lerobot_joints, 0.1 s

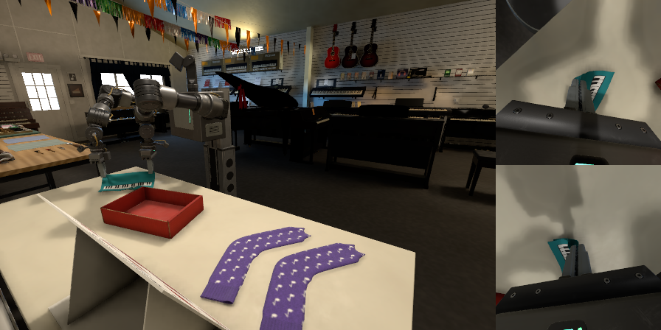R joints 103 -3 -123 73 -62 22 20, 584 -40 871, 0 0 -100, -55 -84 0, 2. L joints 104 10 -112 125 -66 -2 166, 396 83 870, 4 -2 -100, 60 80 1, 2. Torso joints 686. Base. Camera 836 1248 1254, -67 -68 -30, -71 71 -2
{"right_j1.pos": 103.2, "right_j2.pos": -2.7, "right_j3.pos": -122.7, "right_j4.pos": 72.6, "right_j5.pos": -61.5, "right_j6.pos": 22.3, "right_j7.pos": 20.4, "right_grip.pos": 2, "left_j1.pos": 103.7, "left_j2.pos": 9.5, "left_j3.pos": -112.2, "left_j4.pos": 124.9, "left_j5.pos": -66.1, "left_j6.pos": -2.4, "left_j7.pos": 165.6, "left_grip.pos": 2, "t1.pos": 686.3, "forward.pos": 0.0, "left.pos": 0.0, "turn_left.pos": 0.0}

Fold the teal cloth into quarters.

{"right_j1.pos": 102.0, "right_j2.pos": -0.1, "right_j3.pos": -122.5, "right_j4.pos": 76.9, "right_j5.pos": -60.7, "right_j6.pos": 18.9, "right_j7.pos": 21.6, "right_grip.pos": 1, "left_j1.pos": 101.3, "left_j2.pos": 7.0, "left_j3.pos": -112.6, "left_j4.pos": 124.4, "left_j5.pos": -65.9, "left_j6.pos": -5.2, "left_j7.pos": 167.0, "left_grip.pos": 2, "t1.pos": 686.3, "forward.pos": 0.0, "left.pos": 0.0, "turn_left.pos": 0.0}
